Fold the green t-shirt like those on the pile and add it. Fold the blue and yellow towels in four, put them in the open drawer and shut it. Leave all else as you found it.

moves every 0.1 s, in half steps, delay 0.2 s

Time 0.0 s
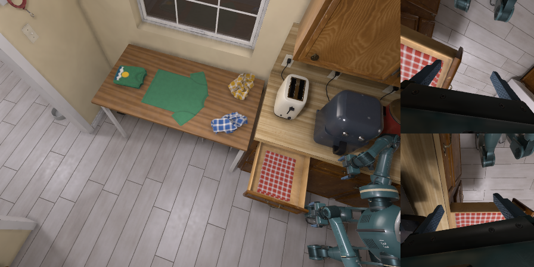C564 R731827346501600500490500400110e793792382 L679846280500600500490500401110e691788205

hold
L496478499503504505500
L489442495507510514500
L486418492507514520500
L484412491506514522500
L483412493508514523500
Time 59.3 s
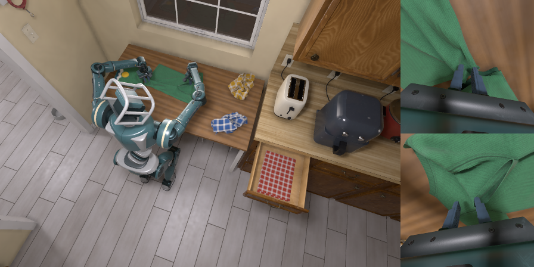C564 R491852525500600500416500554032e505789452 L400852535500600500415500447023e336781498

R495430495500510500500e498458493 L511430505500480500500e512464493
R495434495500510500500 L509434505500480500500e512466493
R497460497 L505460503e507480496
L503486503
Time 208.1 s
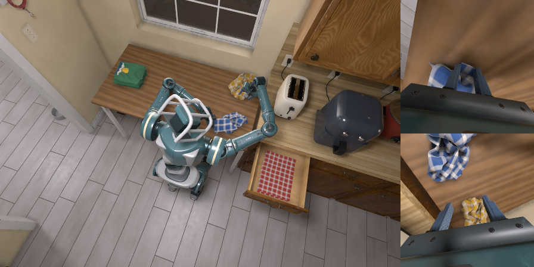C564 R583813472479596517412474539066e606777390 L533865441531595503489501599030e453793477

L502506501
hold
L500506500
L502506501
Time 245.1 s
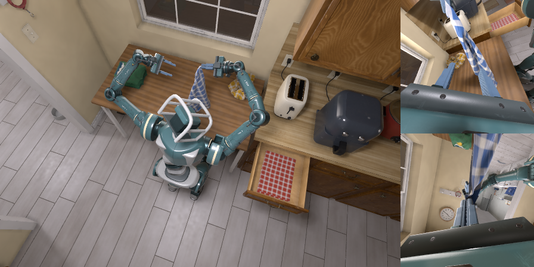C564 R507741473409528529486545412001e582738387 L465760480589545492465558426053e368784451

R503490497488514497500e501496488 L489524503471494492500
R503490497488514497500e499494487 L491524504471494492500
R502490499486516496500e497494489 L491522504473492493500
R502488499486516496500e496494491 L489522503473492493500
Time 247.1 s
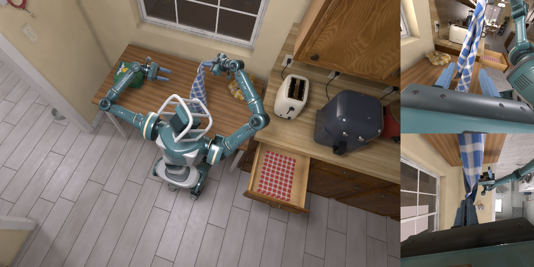C564 R509734471425546547458522412001e580734381 L457775482597520486485503401053e358793437

hold
hold
hold
hold
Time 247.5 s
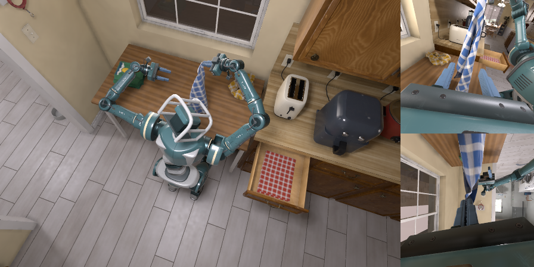C564 R509734471425546547458522412001e580734381 L457775482597520485485503401053e358793437

hold
hold
hold
R501486498509496496500
R499472498520490493500
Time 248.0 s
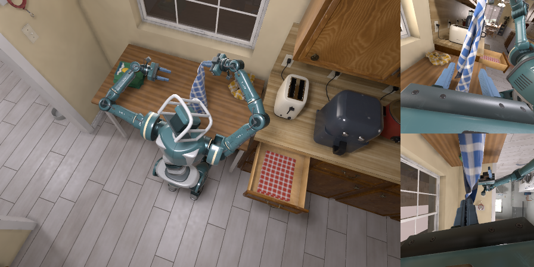C564 R509734471425546547458522412001e580734381 L457775482597520485485503401053e358793437

R499466498525486492500
R501468498525486492500
R501468498523486492500
R499468498525486492500
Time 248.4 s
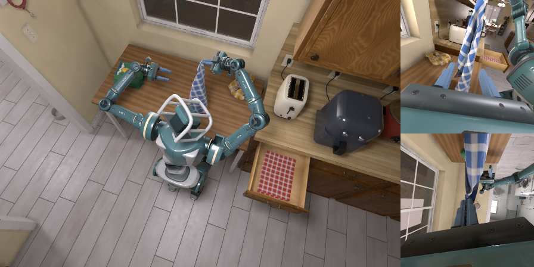C564 R509728471423543547468539413001e580735382 L457775482597520485485503401053e358793437

R499468498525488492500
R499470498525488492500
R499478498528486489500
R500486500528486487500
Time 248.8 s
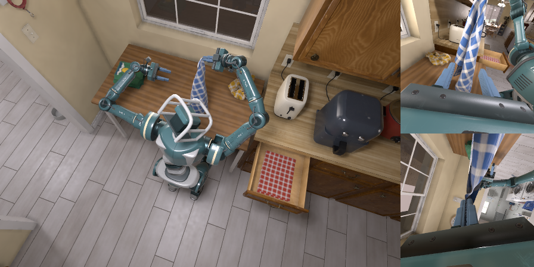C564 R509721470421539547479555419001e580735384 L457775482597520485485503401053e358793437

R500490500529488485500
R501492498529488485500
R501492498529488485500
R500492500528488487500
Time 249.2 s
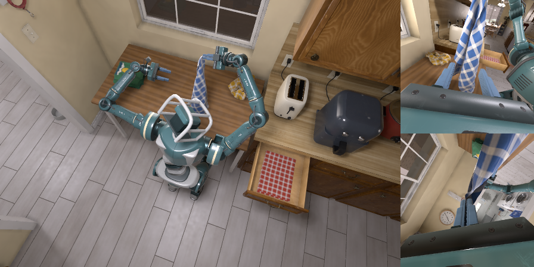C564 R509719470421538547492571430001e580736386 L457775482597520485485503401053e358793437

R500492500528488487500
R501492498528486487500
R501490498531486485500
R498492499531488485500
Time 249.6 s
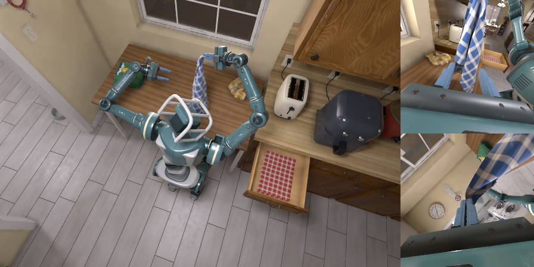C564 R509717470420536548506584446001e582738388 L457775482597520485485503401053e358793437

R498492499529488485500
R499492498529488485500
R501492498529488485500
R501492498528488487500e499502504
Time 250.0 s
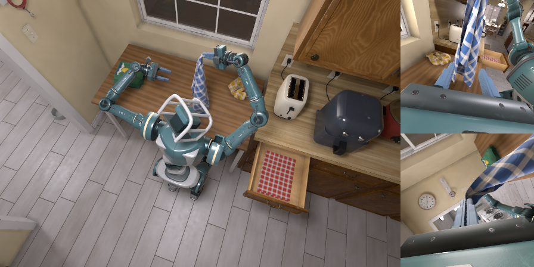C564 R509715470419535548520592467001e582739389 L457775482597520486485503401053e358793437

R500492500528486487500
R498492499529486485500
R500492500529488485500
R501492498528488487500
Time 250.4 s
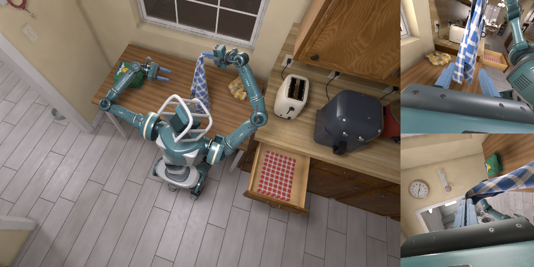C564 R509713470418533547532594490001e582740391 L457775482597520485485503401053e358793437

R501492498528488487500
R501492498526488486500
R498494499517492492500
R498498499507498498500
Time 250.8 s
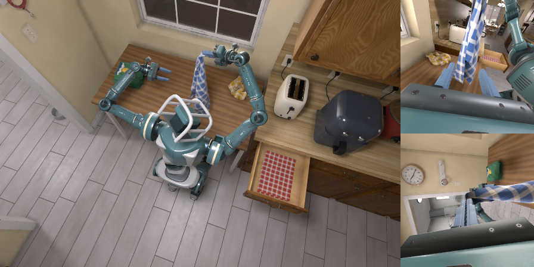C564 R509712469417532546542590513001e582741393 L457775482597520485485503401053e358793437

hold
hold
hold
hold
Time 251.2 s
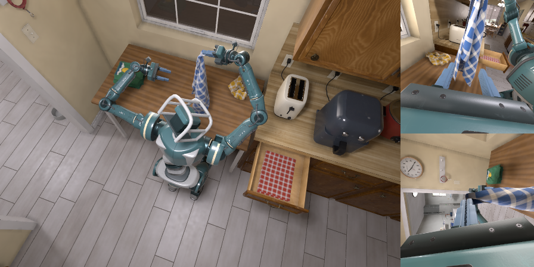C564 R508711469417532547544588519001e582741393 L457775482597520485485503401053e358793437

hold
hold
hold
hold
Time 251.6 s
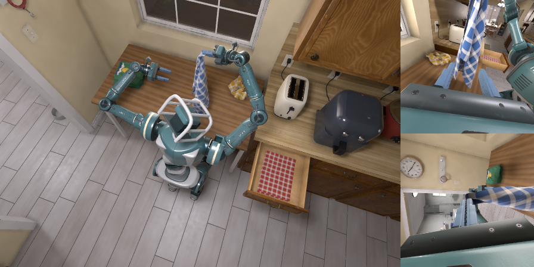C564 R508711469417532547544588518001e582741393 L457775482597520485485503401053e358793437

hold
hold
hold
hold
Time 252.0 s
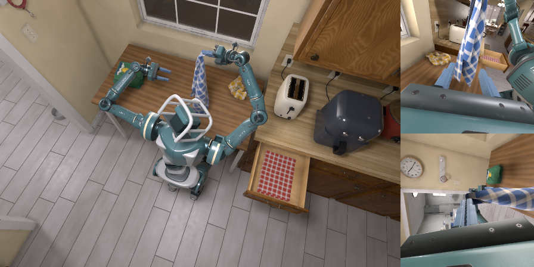C564 R508711469417532547544588518001e582741393 L457775482597520485485503401053e358793437

hold
hold
hold
hold
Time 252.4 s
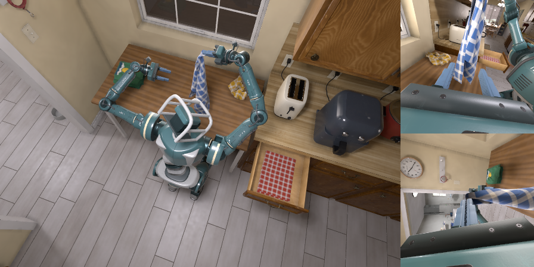C564 R508711469417532547544588518001e582741393 L457775482597520485485503401053e358793437

hold
hold
hold
hold
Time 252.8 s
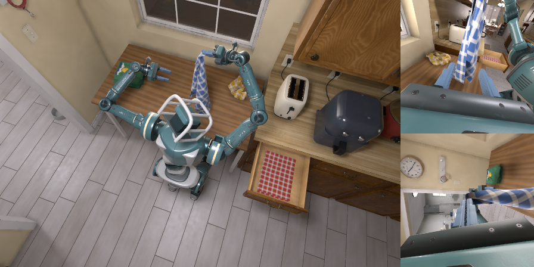C564 R508711469417532546544588518001e582741393 L457775482597520485485503401053e358793437

hold
hold
hold
hold
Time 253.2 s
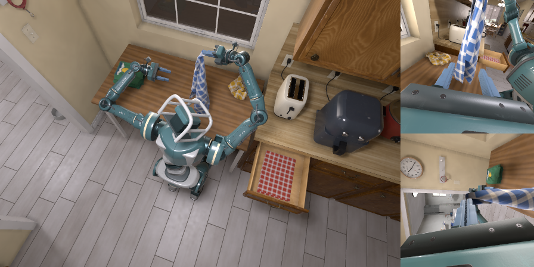C564 R508711469417532546544588518001e582741393 L457775482597520485485503401053e358793437

hold
hold
hold
hold
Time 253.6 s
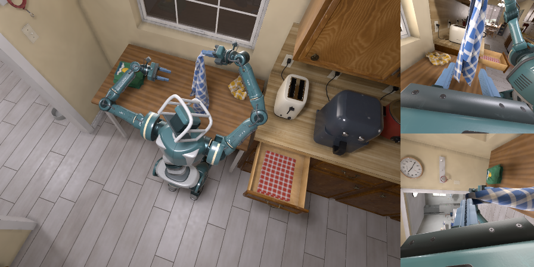C564 R508711469417532546544588518001e582741393 L457775482597520485485503401053e358793437

hold
hold
hold
hold
hold
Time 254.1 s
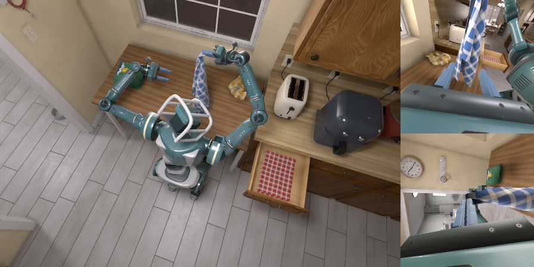C564 R508711469417532546544588518001e582741393 L457775482597520485485503401053e358793437

hold
hold
hold
hold
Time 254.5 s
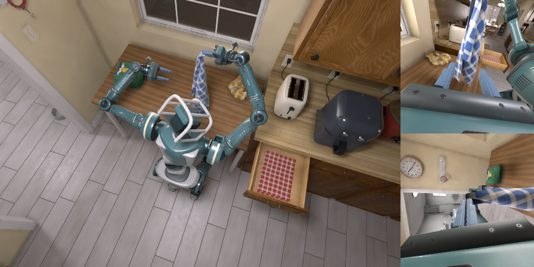C564 R508711469417532546544588518001e582741393 L457775482597520485485503401053e358793437

hold
hold
hold
hold
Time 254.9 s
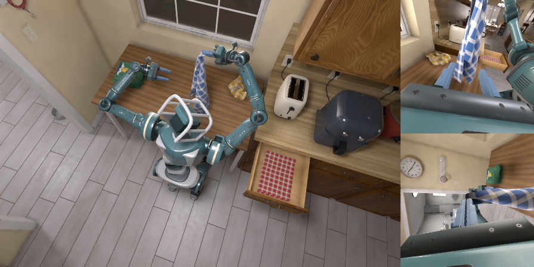C564 R508711469417532546544588518001e582741393 L457775482597520485485503401053e358793437

hold
hold
hold
hold
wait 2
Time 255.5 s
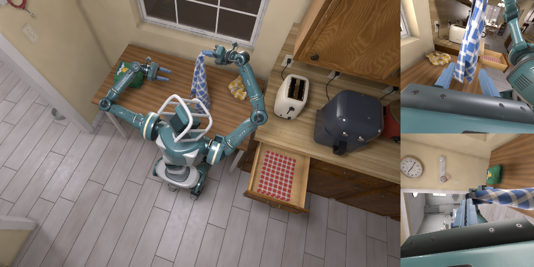C564 R508711469417532546544588518001e582741393 L457775482597520485485503401053e358793437

hold
hold
hold
hold
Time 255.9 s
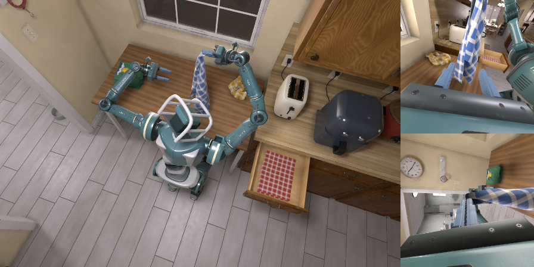C564 R508711469417532546544588518001e582741393 L457775482597520485485503401053e358793437

hold
hold
hold
hold
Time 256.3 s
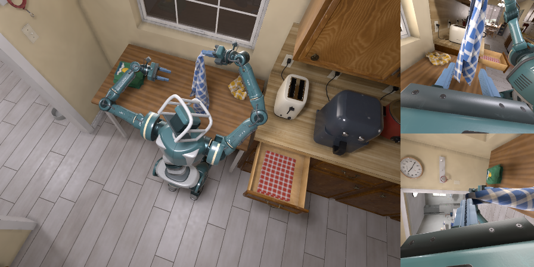C564 R508711469417532546544588518001e582741393 L457775482597520485485503401053e358793437

hold
L507524496500496500500
L515548492500492500500
L517558490500490500500
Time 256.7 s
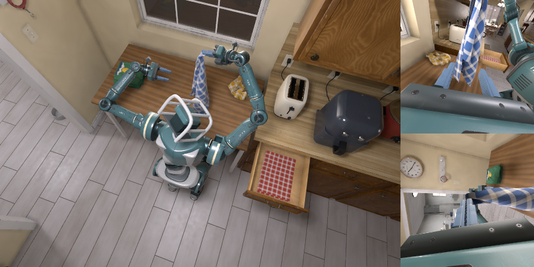C564 R508711469417532546544588518001e582741393 L458775482597520486485503401053e358793437

L515558492498490499500
L515560492498490499500
L517560490500490500500
L517558490500490500500
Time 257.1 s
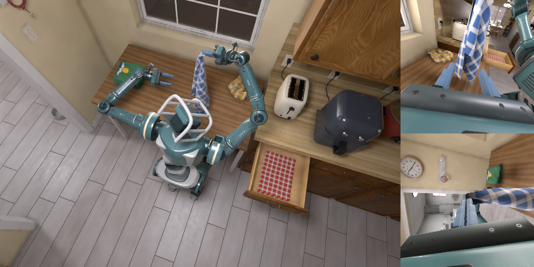C564 R508711469417532546544588518001e582741393 L462790480598520493493502400053e356795431

L515558490498490501500
L515558490498490501500
L515558490500490500500
L515558492500490500500
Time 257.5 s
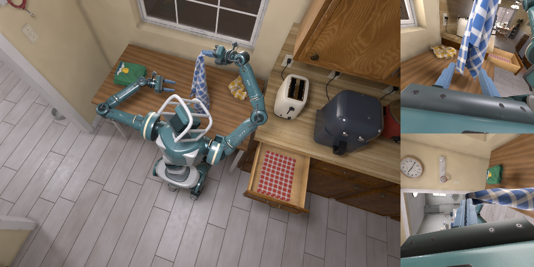C564 R508711469417532546544588518001e582741393 L465801478598520500500502400053e354795427

L517558492500492500497
L517558490498492499500
L515558490498490499500
L515558490499490502500
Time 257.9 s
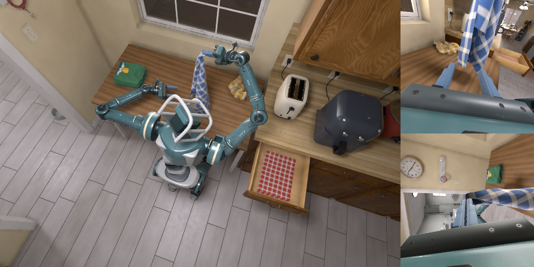C564 R508711469417532547544588518001e582741393 L468813476598520506506502400050e354796427

L515558490499490502500
L517558490498490499500
L515552492498492499500
L509534496500494500500
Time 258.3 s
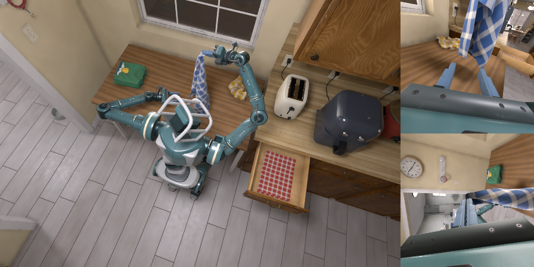C564 R508711469417532547544588518001e582741393 L472826474597520514514500401050e355797429

hold
hold
hold
hold
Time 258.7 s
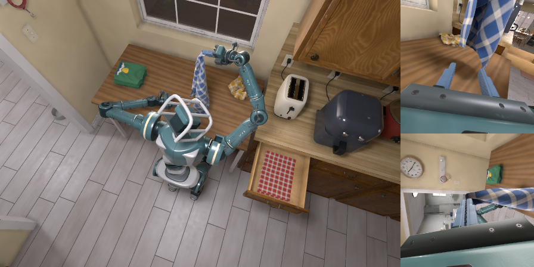C564 R508711469417532547544588518001e582741393 L473832473596520517518500402050e356797431

hold
hold
L511490507499498504497
L519478513498494506496
L521478514498494506500
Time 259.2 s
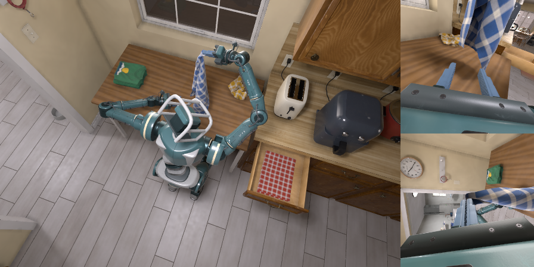C564 R508711469417532546544588518001e582741393 L473832473596520517518500402050e356797432

L515482512499494504500
L513484512499494504500
L514484510
L514484510499496504500
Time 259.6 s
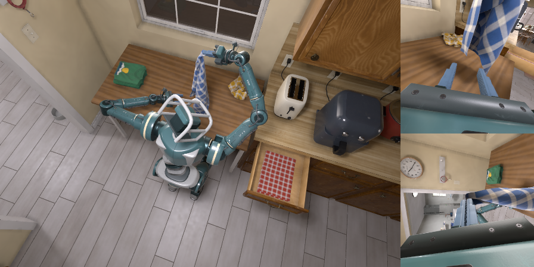C564 R508711469417532547544588518001e582741393 L477827476595524521522500402046e358797436

L511486511499494504497
L512486509499494504500
Re498500499 L514490510e509490519
L522498512499496502500e515492529
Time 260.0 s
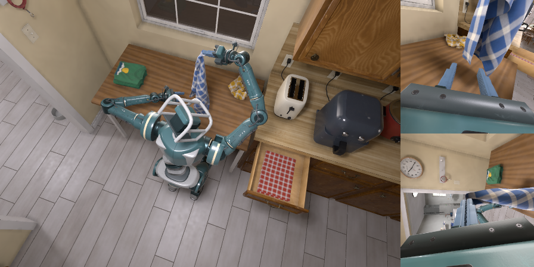C564 R508711469417532547544588518001e582741393 L480824478594526524524500403043e359797439

L530506512
L534512511
L536510512500500500496
L536508512
